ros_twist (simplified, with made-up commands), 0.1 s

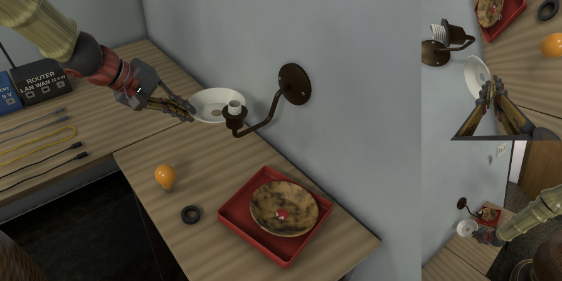R 538 350 159, 70 7 -71, -71 -7 -70, 3. Camera 438 -292 662, 17 71 -68, 96 -27 -5

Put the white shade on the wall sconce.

twist: {linear: {x: -0.023, y: -0.028, z: 0.218}, angular: {x: -0.02, y: -0.08, z: -0.20}}
gripper: {position: 0.000}
